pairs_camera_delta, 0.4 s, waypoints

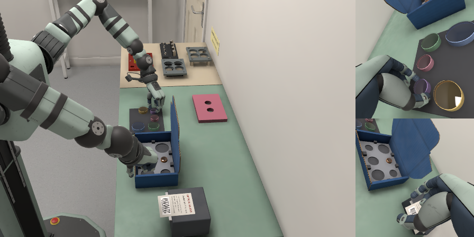R -106 143 937, -22 72 65, 77 -28 57, 22, tips 13 15 104, 13 63 105, 6 37 63, -9 34 55. L -102 -38 1443, -15 86 50, -72 -44 54, 15, tips 12 -20 104, 13 -58 105, 6 -37 63, -9 -33 56. Base. Camera 878, 3 -79 -61

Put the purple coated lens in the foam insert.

R: position x=+0 y=+0 z=+0 rotation rx=+0.1 ry=+0.0 rz=+0.0 grip=-1 index index_x=+0 index_y=-1 index_z=+0 middle middle_x=+0 middle_y=+0 middle_z=+0 ring ring_x=+0 ring_y=+0 ring_z=+0 | L: position x=+1 y=-14 z=-12 grip=-15 thumb thumb_x=+1 thumb_y=-11 thumb_z=-3 index index_x=+2 index_y=+11 index_z=-3 middle middle_x=+0 middle_y=+0 middle_z=-3 ring ring_x=+0 ring_y=+0 ring_z=-3 | base forward=+0 left=+0 turn_left=+0.0
